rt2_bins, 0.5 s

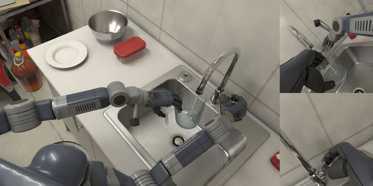R 527 -719 1039, 89 5 -45, 11 -99 10, 5, tips 13 40 124, 22 58 125, 4 62 127, -13 53 122, -28 55 110. L 425 -481 1044, 14 -46 -88, -21 85 -48, 44, tips 15 -16 125, 21 -78 125, 5 -71 126, -12 -73 122, -28 -84 109. Camera -86 -378 1783, 62 2 -78, 9 -99 4

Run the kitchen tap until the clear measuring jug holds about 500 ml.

0 128 128 128 128 128 128 255 128 128 128 128 129 129 128 128 128 128 128 128 128 128 128 128 128 128 128 128 128 178 128 128 128 128 128 128 128 128 128 128 128 128 129 128 128
